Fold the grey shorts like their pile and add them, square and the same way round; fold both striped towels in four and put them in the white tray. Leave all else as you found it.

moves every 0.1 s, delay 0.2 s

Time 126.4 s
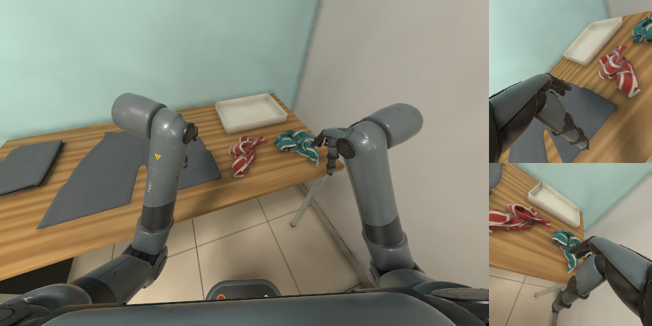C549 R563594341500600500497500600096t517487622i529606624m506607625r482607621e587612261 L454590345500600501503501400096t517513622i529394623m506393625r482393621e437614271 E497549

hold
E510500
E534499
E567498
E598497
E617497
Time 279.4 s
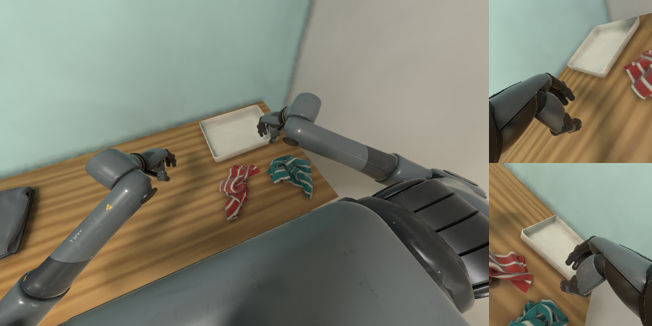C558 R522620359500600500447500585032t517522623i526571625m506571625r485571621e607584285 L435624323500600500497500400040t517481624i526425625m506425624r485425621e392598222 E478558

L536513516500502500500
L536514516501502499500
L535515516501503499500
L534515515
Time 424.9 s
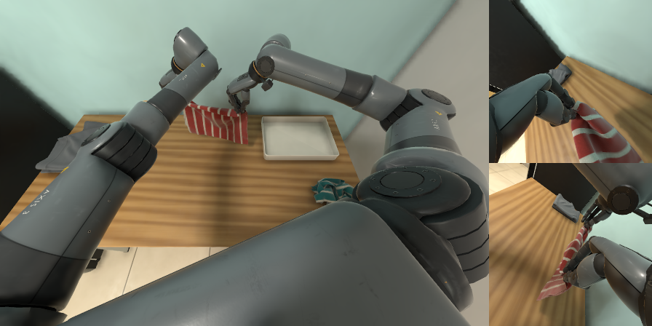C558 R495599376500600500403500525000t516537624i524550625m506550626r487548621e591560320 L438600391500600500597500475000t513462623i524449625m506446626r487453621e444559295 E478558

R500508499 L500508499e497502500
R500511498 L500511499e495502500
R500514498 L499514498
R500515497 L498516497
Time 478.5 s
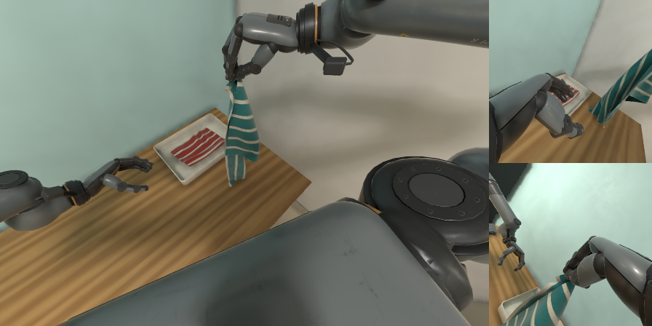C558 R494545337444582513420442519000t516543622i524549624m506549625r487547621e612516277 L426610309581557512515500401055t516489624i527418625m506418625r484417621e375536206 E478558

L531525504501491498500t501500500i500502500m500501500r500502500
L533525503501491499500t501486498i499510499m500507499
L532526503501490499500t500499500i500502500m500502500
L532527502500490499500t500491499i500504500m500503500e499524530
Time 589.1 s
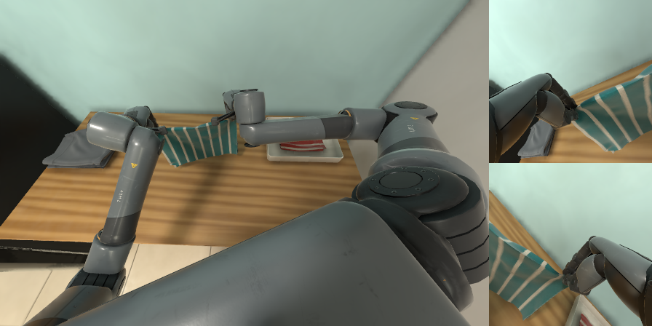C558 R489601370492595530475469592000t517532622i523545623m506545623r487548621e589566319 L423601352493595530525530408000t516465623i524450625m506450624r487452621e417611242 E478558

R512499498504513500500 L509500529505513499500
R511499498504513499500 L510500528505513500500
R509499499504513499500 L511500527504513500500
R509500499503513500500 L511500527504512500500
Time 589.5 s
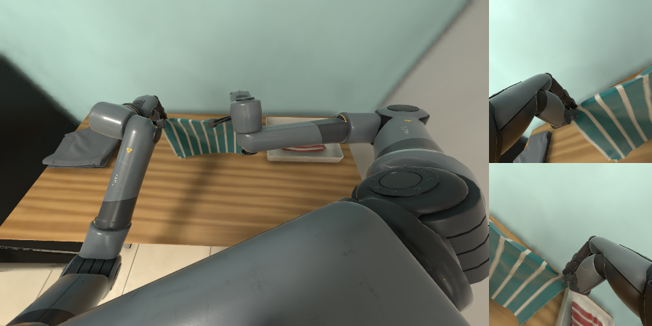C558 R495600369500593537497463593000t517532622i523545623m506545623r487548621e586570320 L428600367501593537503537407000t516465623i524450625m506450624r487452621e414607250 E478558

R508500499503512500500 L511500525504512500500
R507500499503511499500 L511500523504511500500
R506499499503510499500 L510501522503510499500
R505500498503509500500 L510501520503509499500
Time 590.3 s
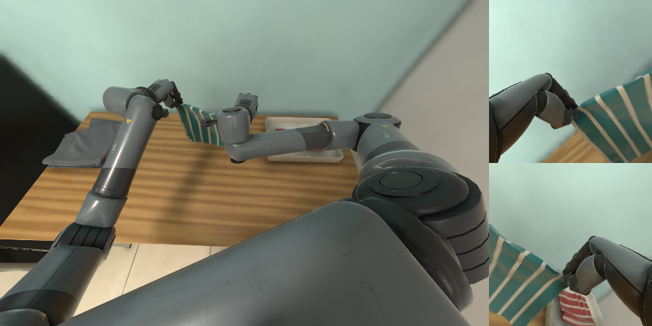C558 R502600369513589543526455585000t517532622i523545623m506545623r487548621e579576322 L437600388513589543474545415000t516465623i524450625m506450624r487452621e412597263 E478558

R501500499501503500500 L504500506501503500500
R501500499500502499500 L502499504
L501500501500501500500
hold
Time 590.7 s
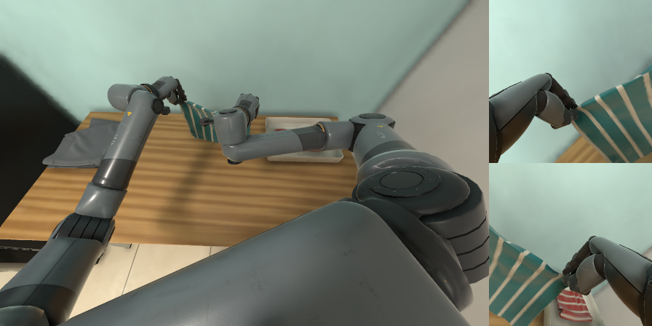C558 R502600368516588544530453583000t517532622i523545623m506545623r487548621e577577322 L439600391516588544470547417000t516465623i524450625m506450624r487452621e412595266 E478558

hold
hold
hold
hold
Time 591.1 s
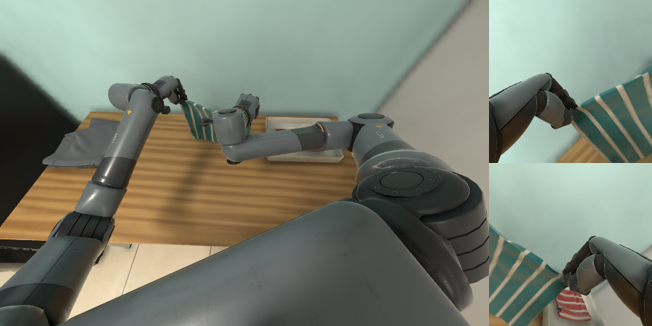C558 R503600368517588544530453583000t517532622i523545623m506545623r487548621e577577322 L440600392516588544469547417000t516465623i524450625m506450624r487452621e412594266 E478558

hold
hold
hold
hold
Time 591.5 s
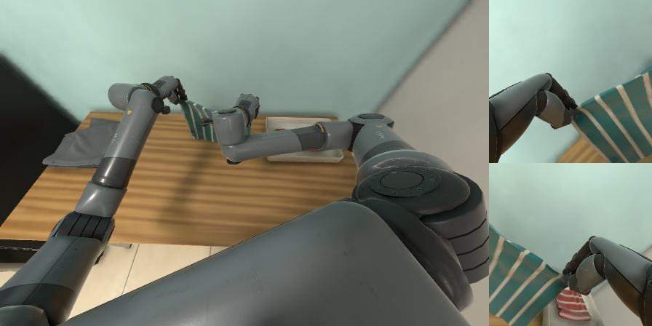C558 R503600368517588544530453583000t517532622i523545623m506545623r487548621e577577322 L440600392516588544469547417000t516465623i524450625m506450624r487452621e412595266 E478558

hold
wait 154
R501500504 L501500504
R503500508 L502500508
R505501512 L505501512
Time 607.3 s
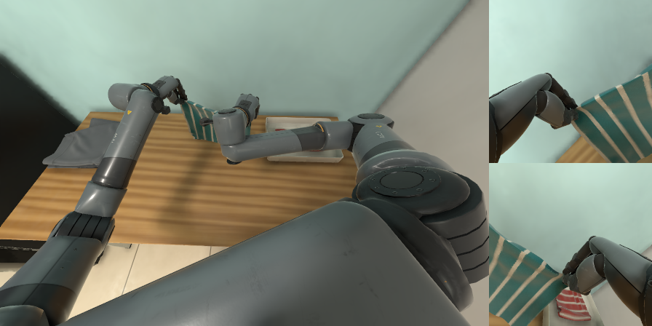C558 R503600368517588544530453583000t517532622i523546623m506545623r487548621e577577322 L440600392516588544469547417000t516465623i524450625m506450624r487452621e412595266 E478558

R506502514 L506502514
R505503513 L505503513
R504504510501500501500 L504503511
R503504507 L502503507
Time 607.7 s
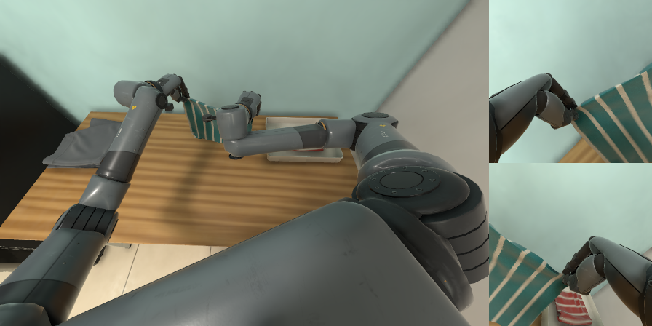C558 R504601373517588544530453583000t517532622i523546623m506545623r487548621e579576322 L441601396516588544469547417000t516465623i524450625m506450624r487452621e415592270 E478558

R502504504500500500500 L501504503
R499506499 L500506498
R498507494 L498507495
R497508490 L496508491
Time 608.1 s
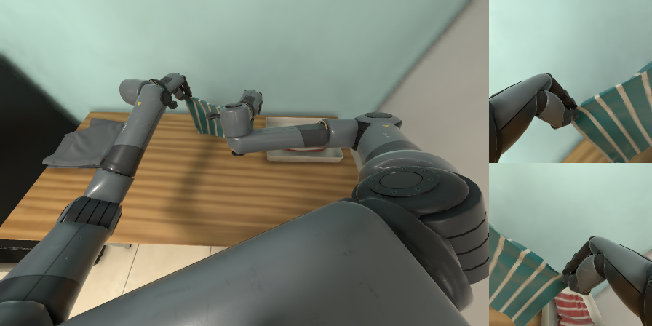C558 R506603377516588544530453583000t517532622i523546623m506545623r487548621e580576321 L442603400516588544469547417000t516465623i524450625m506450624r487452621e416591272 E478558

R495508488 L495509488
R493510483e495506500 L494510482
R492511478 L493511478
R492512476 L491513477
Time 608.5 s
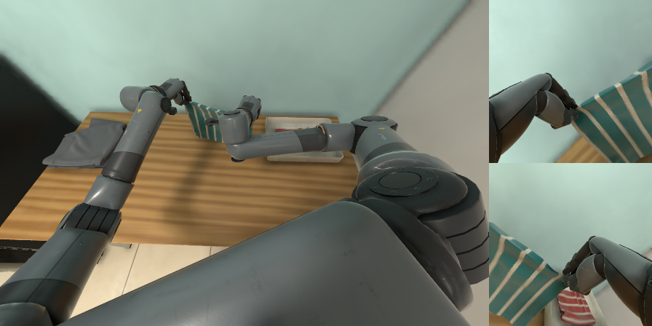C558 R504607372516588544530453583000t517532622i523546623m506545623r487548621e578579321 L441607395516588544469547417000t516465623i524450625m506450624r487452621e414595267 E478558

R492514476 L491514476
R491516477e490533483 L491516476
R491518477e489545471 L492518477
R493520477e489540469 L492519478
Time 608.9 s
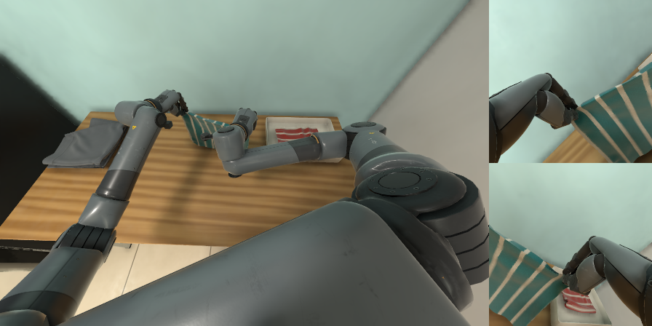C558 R501612363516588544530453583000t517532622i523546623m506545623r487548621e576583320 L437612386516588544469547417000t516465623i524450625m506450624r487452621e412600259 E478558

R492520477e490531473 L492520477
R492520477e491524477 L492521477
R492521478e492519480 L492521478
R492522478501500500500e492517481 L492522478501500500500
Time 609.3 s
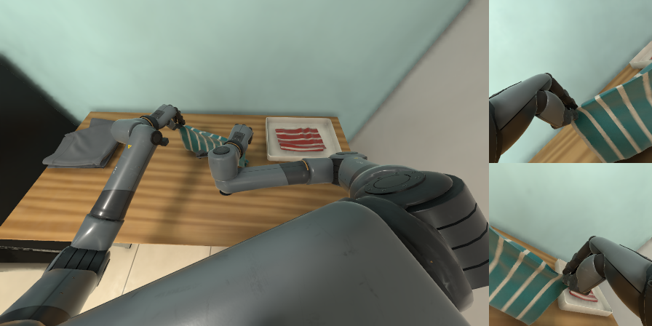C558 R496622352516588544530453583000t517532622i523546623m506545623r487548621e570602305 L433622375516588544469547417000t516465623i524450625m506450624r487452621e409606245 E478558

R492522478e492518478 L492523478
R492522478e492519472 L492523478
R492522477e491519467 L492522478
R492522478501500500500e491518465 L492522477
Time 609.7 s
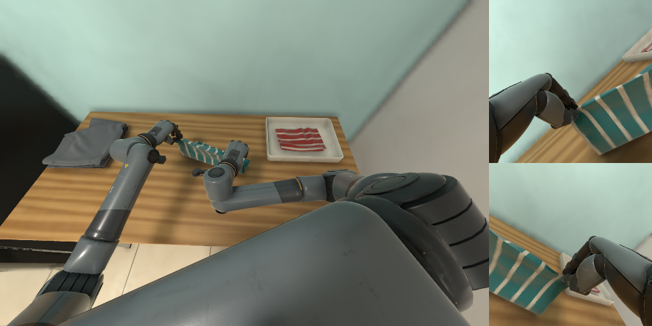C558 R493631342516588545530452583000t517532622i523546623m506545623r487548621e566610295 L430631365516588545469548418000t516465623i524450625m506450624r487452621e407608234 E478558

R492521478e491516465 L492522477500500499500
R492521478e491513464 L492522478
R492520478e491511464 L492520478501500500500
R492520478501500500500e491509463 L492520477
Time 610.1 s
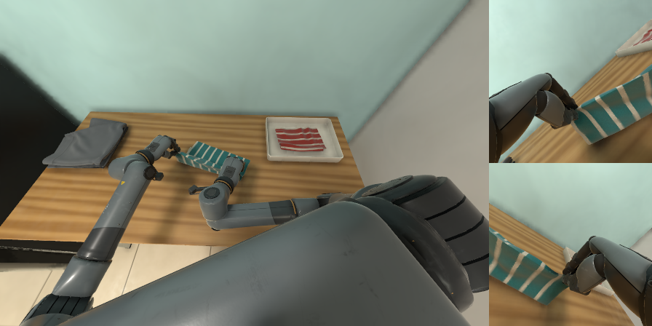C558 R489641332517587545530451582000t517532622i523546623m506545623r487548621e562617279 L426641355517588545470548418000t516465623i524450625m506450624r487452621e406609224 E478558

R492520478e491507464 L491520477
R492519478e491504469 L491520478
R493518479501500500500e492502479 L492518480501501499500
R494516481 L493516482
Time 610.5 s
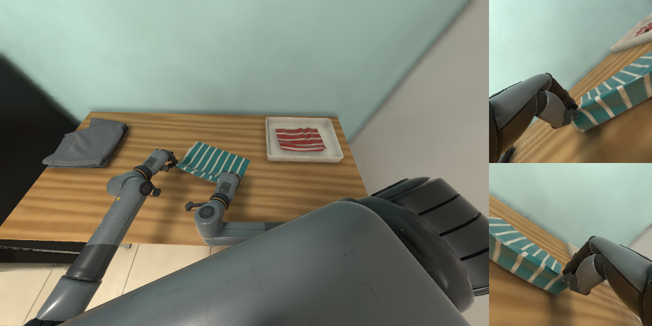C558 R486649324517587546530451582000t517532622i523546623m506545623r487548621e559620267 L423649347516587546470549418000t516465623i524450625m506450624r487452621e404608217 E478558

R495513484 L494513484500500500500
R495511486 L495512486
R496510487 L495510487
R497508489 L496507490
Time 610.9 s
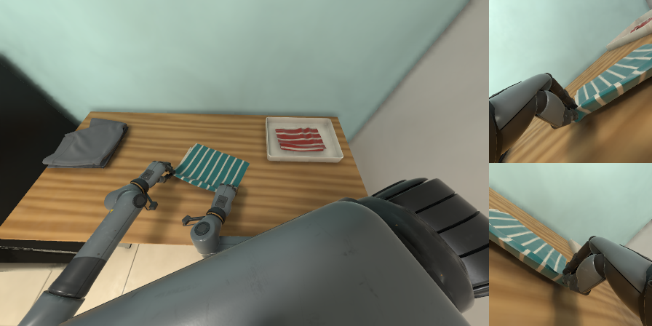C558 R483656315517586547529450581000t517532622i523546623m506545623r487548621e556621260 L420656339517587547470550419000t516465623i524450625m506450624r487452621e399604211 E478558

R497506492 L497505492
R498504495 L498504495
R499502497 L499502497
hold
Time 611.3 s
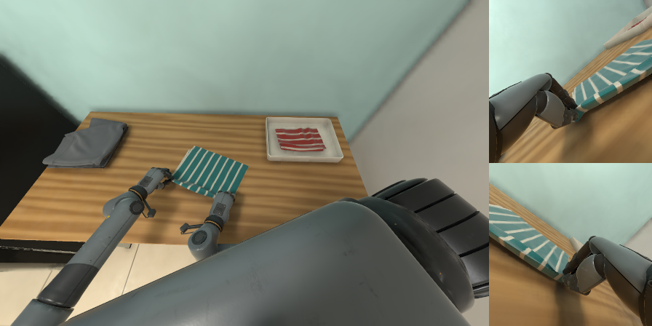C558 R481660310517586547530450581000t517532622i523546623m506545623r487548621e554621258 L418660334517587547470550419000t516465623i524450625m506450624r487452621e396600209 E478558

hold
hold
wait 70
R500501499 L500502499
R499503497 L499504497
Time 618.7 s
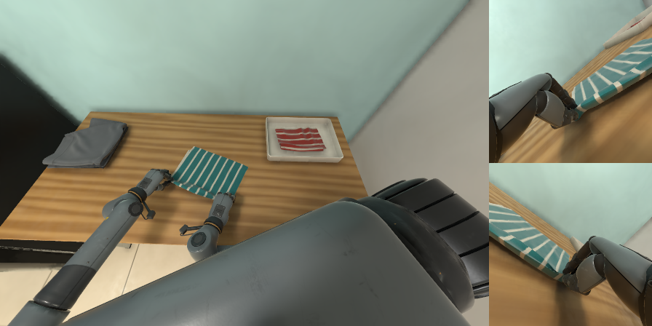C558 R481661310517587547530450581000t517532622i523546623m506545623r487548621e554621258 L417660333518587547470550419000t516465623i524450625m506450624r487452621e396600208 E478558

R499504496 L498504496
R499504497 L498503497
R499502498
hold
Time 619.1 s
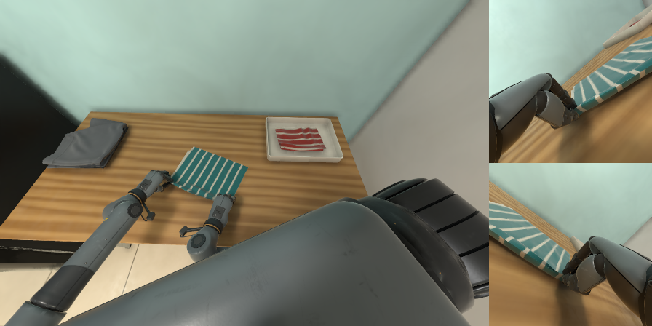C558 R481662309517587547530450581000t517532622i523546623m506545623r487548621e553621257 L417662332518587547470550419000t516465623i524450625m506450624r487452621e394599208 E478558

hold
hold
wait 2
R501499501t504532486i499483491m500494496r500502500 L501499501t505464482i498521489m500509495r500498500
R501499502t502516495i500502500m500508500r499512501 Lt503482493i500501499m500496499r499488501
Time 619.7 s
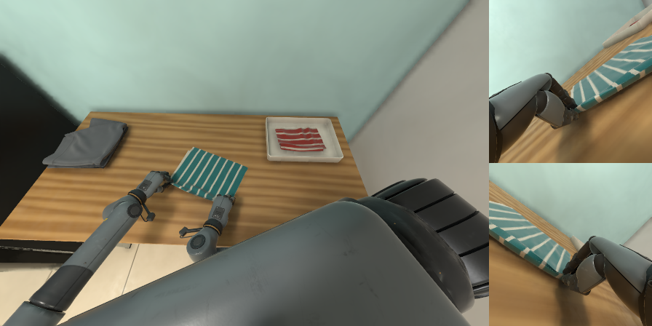C558 R481662308517587547530450581000t517532622i523546623m506545623r487548621e553621257 L417662332518587547470550419000t516465623i524450625m506450624r487452621e394598209 E478558

R501498502t500496501i502520502m500519502r498521501 L501498502t501506499i502483501m500484500r498478501
R501498502t500487501i502524501m500522501r498523500 L501498502t501515501i502482500m500479501r498477500
R501498502t500482502i502522500m500518500r499515499 L501498502t500520501i502478499m500480500r499485499
R501498502t500488501m500513500 L501498502t500514501i501487499m500489500
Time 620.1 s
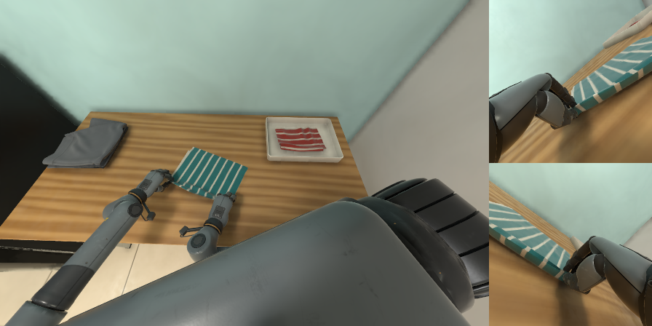C558 R481662309517587547530450581005t517535622i524556625m506557624r486562622e553621257 L417662333518587547470550419005t517463622i524443625m506441624r486438622e395599209 E478558

R501499502t500496500i500505499m500507500r500502500 L501498502t500505500i501494500m500496500
R501499502i500501500r500501500 L501499502r500499500
R501499502 L501499502t500499500m500501500
R500498502 L500498501
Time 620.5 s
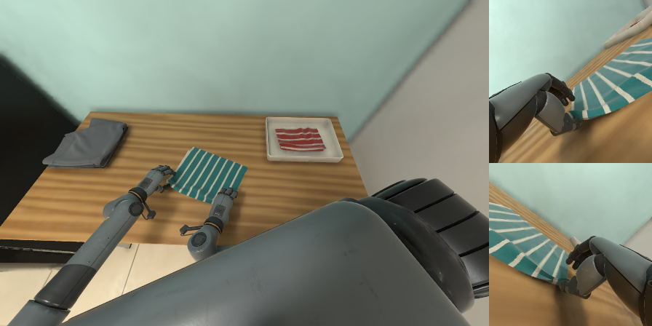C558 R481661310517587547530450581037t517520623i526573624m506573624r485573621e554621257 L418661333518587547470550419038t517481623i526426625m506426625r485427621e395600209 E478558

R499498497 L499498497
R497497491 L497497492
R496493487499500501500 L495493487499499501500
R496488484498499501500 L493488485
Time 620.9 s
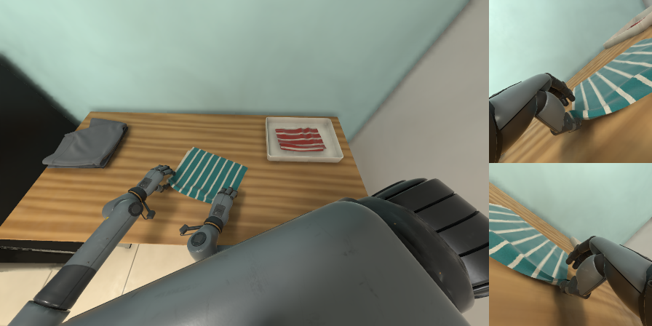C558 R481660309517587547530450581037t517520623i526573625m506573624r485573621e554621257 L417660333518587547470550419037t517480623i526427625m506427625r485427621e396600208 E478558

R498482486497498501500 L495482488497498501500
R500478490496497501500 L495479492496497501500
R501479495496495501500e510499503 L497480496496495501500
R501481499496493501500 L499481500495493501500
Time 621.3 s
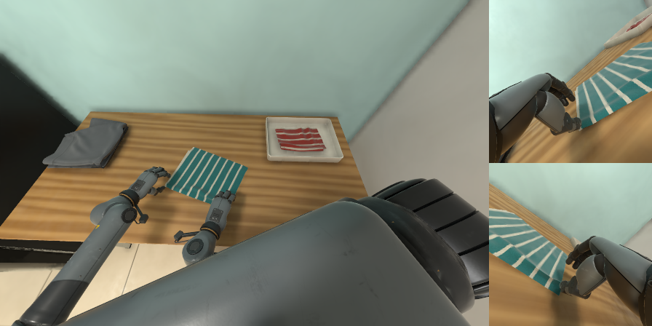C558 R480654303515588544529453584037t517520623i526573625m506573624r485573621e554620255 L415654327515589544471547416036t517480623i526427625m506427625r485427621e397599202 E478558

R502483501496493501500 L500483502495493501500
R503485501496493501500 L501484502496493501500
R502489501496495501500 L501488502497494501500
R501492501498496501500e505499495 L500493502498496501500
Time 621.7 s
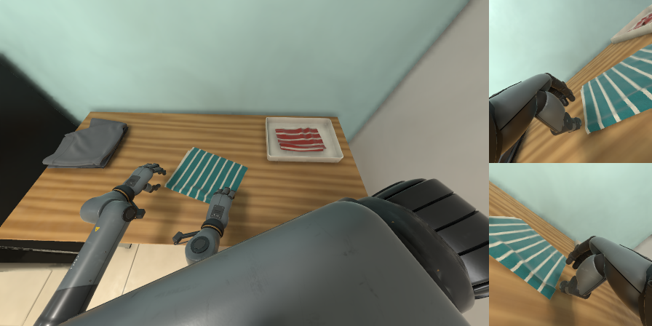C558 R480646302509591540521459589037t517520623i526573625m506573624r485573621e559620256 L414646327510592539479540411036t517480623i526427625m506427625r485427621e405605198 E478558

R500496501499498500500 L500496501
R500499501
hold
hold
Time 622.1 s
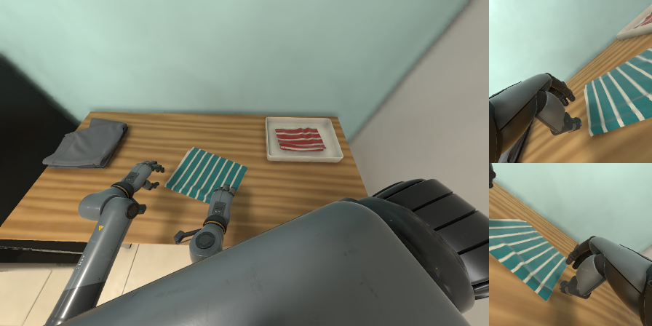C558 R480643303507593537516463591037t517520623i526573625m506573624r485573621e561620255 L414643327507593537483538409036t517480623i526427625m506427625r485427621e410608199 E478558

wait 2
R500499503500499500500t500494500i501506500m500506500r499506500e502500498 L500500499499498500500t500506500i501495500m500494500r499494500
R500499507500497500500t500490500i501510500m500510500r499510500e504499496 L500499498499497500500t500510500i501490500m500490500r499490500
R501498514499494500500i501509500e507499496 L502498496499495500500i501491500
R501497521498492500500 L503497493498493500500
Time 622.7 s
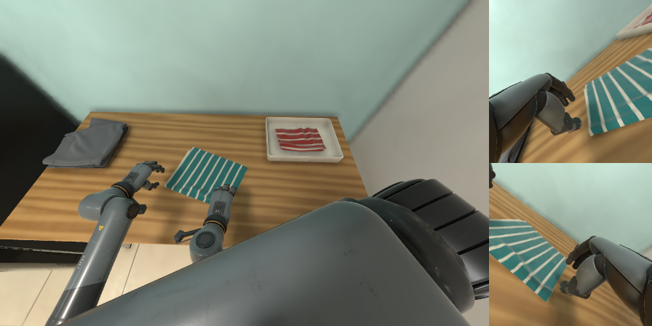C558 R480643303507593537516463591038t517519623i526574625m506574624r485574621e562620254 L414643327506593537484537409038t517480623i526426625m506426625r485426621e410608198 E478558

R501497526497490500500 L504497492497490500500
R501498530497488500500 L504497491496488500500
R500498533497486500500 L506498491496487499500
R499498533496485500500 L507498491496486499500
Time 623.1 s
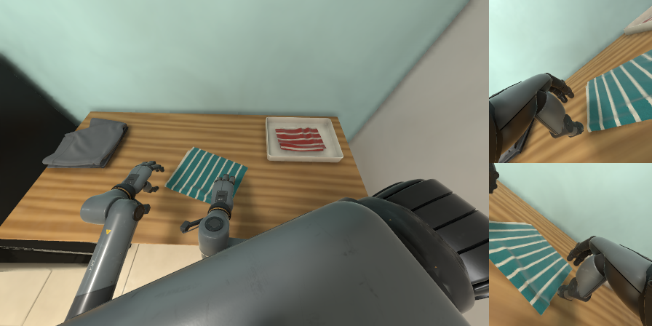C558 R480642313502594534502466594056t517510623i527583625m506583624r484583621e567619259 L415642324502594534497534406056t517489623i527417625m506417625r484417621e422613196 E478558

R499498533496484499500 L508498491496485500500
R498498532496484499500e515492527 L509499492496486500500
R498499530496485500500e514490528 L510499494495486500500e527504504
R497499528496485500500 L510499495495485500500e516503505
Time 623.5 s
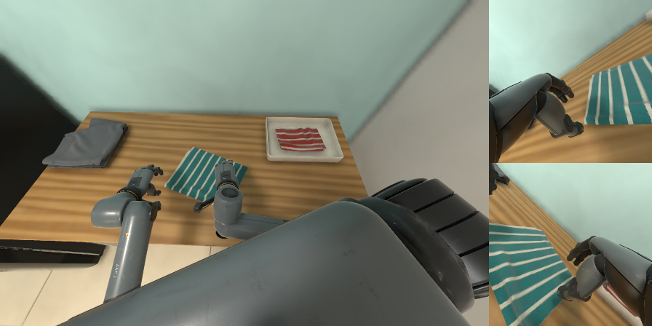C558 R480641328496596527480472594056t517510623i527583625m506583624r484583621e573616269 L417641319497596528518528406056t517489623i527417625m506417625r484417621e438617196 E478558

R496499525496484500500 L510500497496485500500e510502506
R496500523496484500500 L510500499496486500500e507502508
R494501522497484498500 L513501500496487498500e505503510
R492503521497483497500 L515503501496487497500e502503511
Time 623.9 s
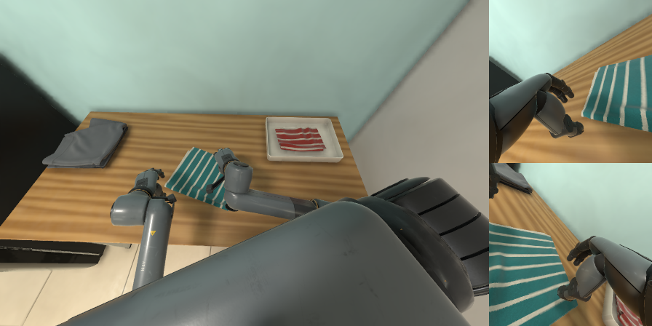C558 R478641338492598520460478589056t517510623i527583625m506583624r484583621e577613278 L421641317492597521537523410056t517489623i527417625m506417625r484417621e443618198 E478558

R489505520497482497500 L517504501496487497500e501503512
R487507519497483497500 L518506501496487498500e501503513
R486508518497483497500 L519508501496487497500e501503514
R486509517497483497500 L520509501496487497500e501502515
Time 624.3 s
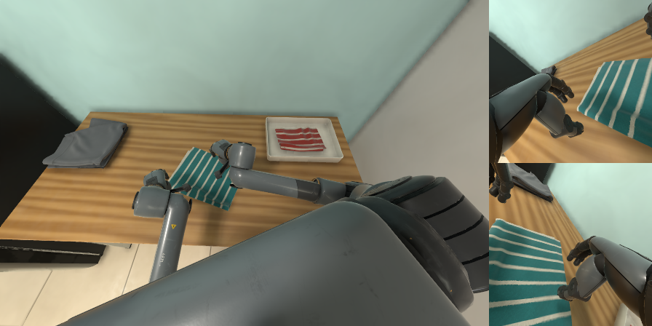C558 R474642349492599512435485574056t517510623i527583625m506583624r484583621e578605295 L428642317492599513558515420056t517489623i527417625m506417625r484417621e445619204 E478558

R486510515496483497500 L520510501496487497500e501502516
R486511512496482497500 L518510501497487497500e501502517
R488512509497483497500 L515510502497488497500e499502516
R490511506498485497500 L513511501497489498500e498501516
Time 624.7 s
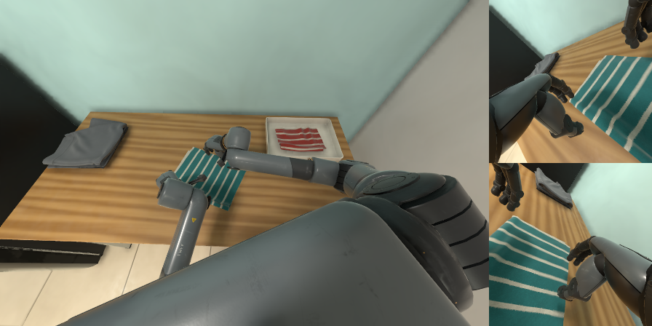C558 R468646355494600506419492558056t517510623i527583625m506583624r484583621e575600305 L436646317494600507572509431056t517489623i527417625m506417625r484417621e446620209 E478558

R492511504499488499500 L511511501498491499500e495501513
R493511503499491500500 L509511501499492499500e492500511
R494512501499493500500 L508512501500494499500e494500509
R495512501500494500500 L507512501500495499500e497500507
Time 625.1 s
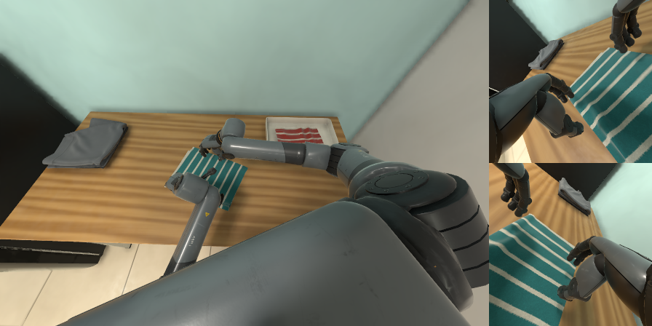C558 R464651359497600502408496538056t517510623i527583625m506583624r484583621e570594314 L442651317497600502583504444056t517489623i527417625m506417625r484417621e445621215 E478558

R496511501500495500500 L505511501500495500500e497500506
R497509500500496500500 L503509500500496500500e496500506
R499506500500497500500 L501506500499497500500e495500505
R499503500 L500503500e494499504
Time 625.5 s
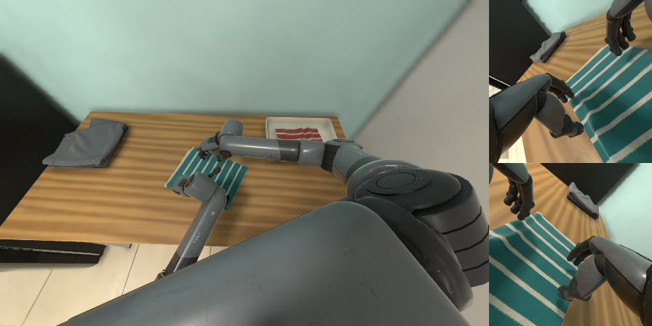C558 R462656359497600501404497529056t517510623i527583625m506583624r484583621e566593316 L445656318497600502588503452056t517489623i527417625m506417625r484417621e443621219 E478558

R500501500500499500500 L501501500e496499502
hold
R500500500 L500500500
hold
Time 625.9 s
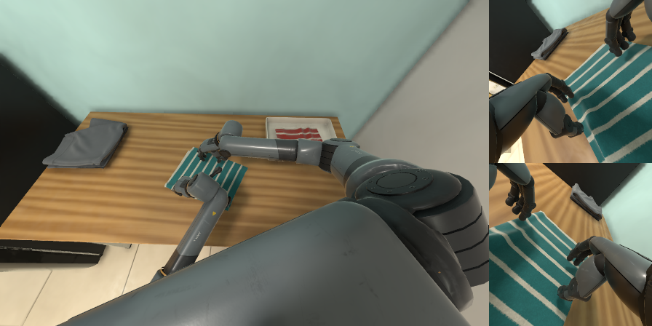C558 R461658359497600500403497526056t517510623i527583625m506583624r484583621e565593316 L445658318497600501589503455056t517489623i527417625m506417625r484417621e440621221 E478558

hold
R500501500 L500501502e496500502
R499503501 L500503503e493499504
R498506501 L500505504e492499505
R498507502 L499507504e491499506
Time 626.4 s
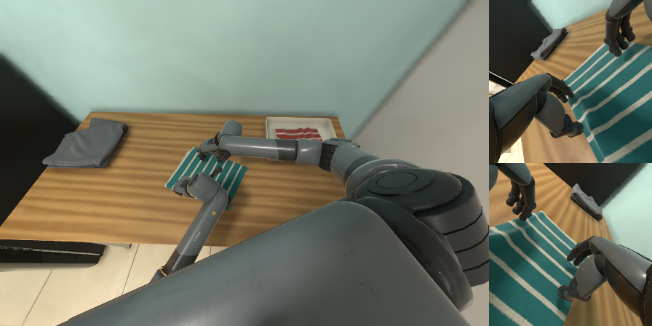C558 R461658359497600501403497526056t517510623i527583625m506583624r484583621e565593316 L445658318497600501589503454056t517489623i527417625m506417625r484417621e440621221 E478558

R499508501 L499507503e491499505
R499507500 L500507502e492499504
R500507500 L500507501e492499503
R500507500 L500506501e493499502
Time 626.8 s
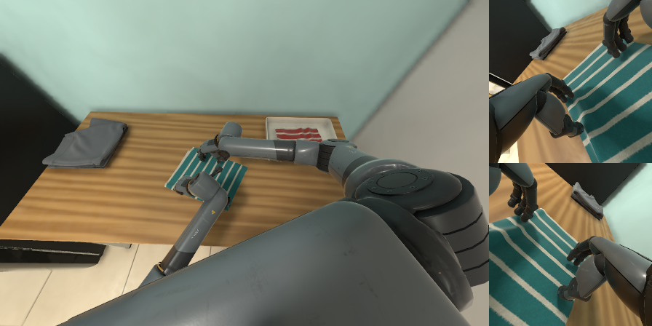C558 R460662360497600500403497526056t517510623i527583625m506583624r484583621e563594316 L445661320497600501589503454056t517489623i527417625m506417625r484417621e435620224 E478558

R500507500 L500507500e496499501
R500507500 L500507500e498499500
R500505500 L500505500
R500503500 L500504500
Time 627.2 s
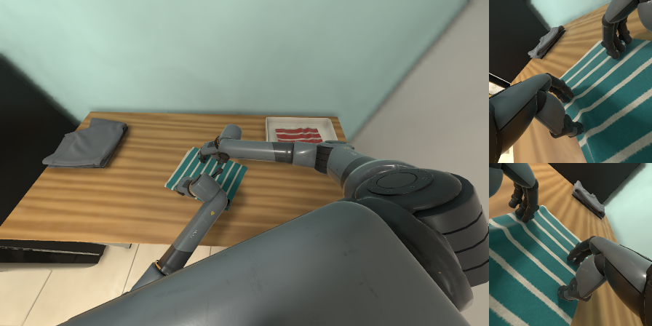C558 R460665360497600500403497526056t517510623i527583625m506583624r484583621e562595315 L445664320497600501589503454056t517489623i527417625m506417625r484417621e433619225 E478558

Rt500501501
R500503500
L499503500500500500500
hold
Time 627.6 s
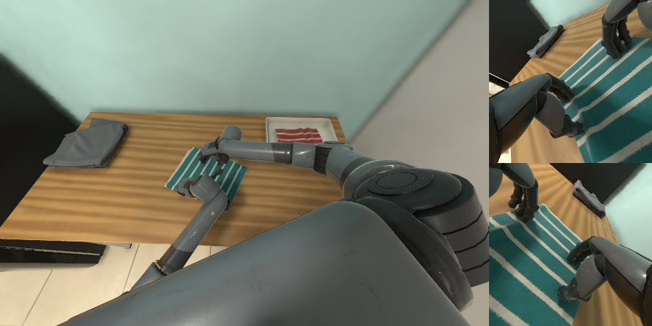C558 R460665361497600501403497526057t517510623i527583625m506583624r484583621e561595316 L445665321498600501589503454056t517489623i527417625m506417625r484417621e433620226 E478558

R501504500500500500500 Lt500501501
Rt500503500i500497500m500497500r500497500 Lt500496501i500502500m500503500r500503500
Rt500504500i500495500m500495500r500495500 Lt500494500i500505500m500505500r500505500
Rt500504500 Lt500495500
Rt500504500i500495500m500495500r500495500 Li500505500m500505500r500505500
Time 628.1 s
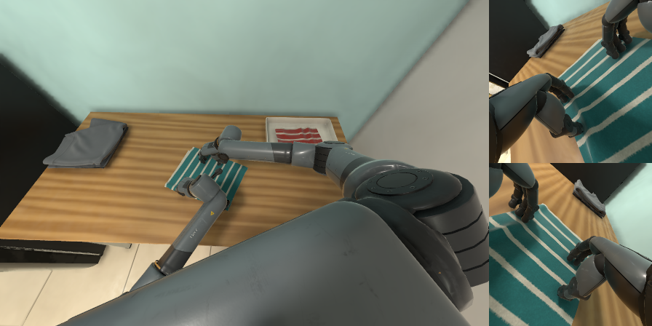C558 R460665361498600501403497526056t517510624i527583625m506583624r484583621e561595316 L445665321498600501589502454055t517489624i527417625m506417625r484417621e433620225 E478558

Rt500504500i500495500m500495500r500495500 Lt500496500i499505500m500505500r500505500
Rt500505500i500495500m500495500r500495500 Li499505500m500505500r500505500
Ri499495500m500495500r500495500 Lt501495500i499506500m500505500r500505500
Ri499495500m500495500r500495500 Li499506500m500505500r500505500
